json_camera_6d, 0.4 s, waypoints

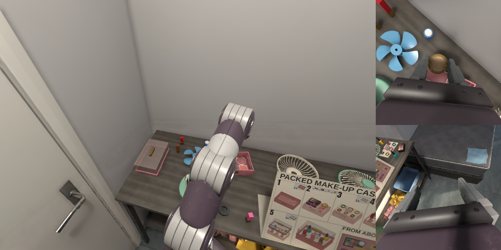R 451 617 126, 75 40 52, 18 64 -75, 94. L 199 102 941, -16 33 93, 96 -16 22, 47. Base. Head 59 41. Camera 811, 0 -75 -66
{"right": {"position": [0.451, 0.617, 0.126], "rotation": [0.634, -0.655, -0.411, 0.180, 0.641, -0.746], "gripper": 0.094}, "left": {"position": [0.199, 0.102, 0.941], "rotation": [-0.221, -0.932, 0.289, 0.963, -0.161, 0.218], "gripper": 0.047}, "base": [0.000, 0.000, 0.000], "head": [1.030, 0.715]}

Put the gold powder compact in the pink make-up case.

{"right": {"position": [0.451, 0.617, 0.126], "rotation": [0.633, -0.655, -0.412, 0.181, 0.642, -0.745], "gripper": 0.094}, "left": {"position": [0.306, 0.151, 0.926], "rotation": [0.041, -0.947, 0.318, 0.999, 0.038, -0.016], "gripper": 0.037}, "base": [0.000, 0.000, 0.000], "head": [1.029, 0.715]}
